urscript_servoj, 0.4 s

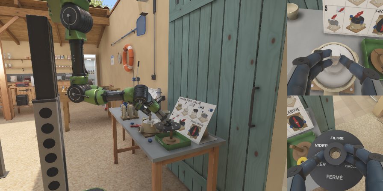R joints 37 -8 105 52 -77 53, 508 -402 1036, 63 -22 -75, -32 -95 0, 36, tips 0 -27 145, 12 27 146, -12 26 146. L joints -26 0 81 38 -29 73, 585 -4 962, 75 3 -66, 2 -100 -3, 12, tips 0 16 145, 12 -14 146, -12 -12 146. Torso joints 836. Base. Camera 47 -1151 1329, 39 91 -17, 92 -40 -1
servoj([0.6464, -0.1386, 1.8262, 0.9036, -1.3514, 0.9269]) # right
rq_move(182) # right
set_thumb([0.000, -0.027, 0.145]) # right
set_index([0.012, 0.027, 0.146]) # right
set_middle([-0.012, 0.026, 0.146]) # right
servoj([-0.4495, 0.0042, 1.4074, 0.6582, -0.5131, 1.2766]) # left
rq_move(231) # left
set_thumb([0.000, 0.016, 0.145]) # left
set_index([0.012, -0.014, 0.146]) # left
set_middle([-0.012, -0.012, 0.146]) # left
set_torso([0.836])
set_base([0.000, 0.000, 0.0000])

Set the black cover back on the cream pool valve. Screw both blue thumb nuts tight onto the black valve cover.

servoj([0.6476, -0.1406, 1.8298, 0.9041, -1.3528, 0.9267]) # right
rq_move(212) # right
set_thumb([0.000, -0.011, 0.141]) # right
set_index([0.012, 0.013, 0.142]) # right
set_middle([-0.012, 0.013, 0.143]) # right
servoj([-0.4281, 0.0451, 1.3645, 0.6553, -0.5821, 1.3149]) # left
rq_move(255) # left
set_thumb([0.000, 0.002, 0.139]) # left
set_index([0.012, -0.002, 0.141]) # left
set_middle([-0.012, -0.001, 0.142]) # left
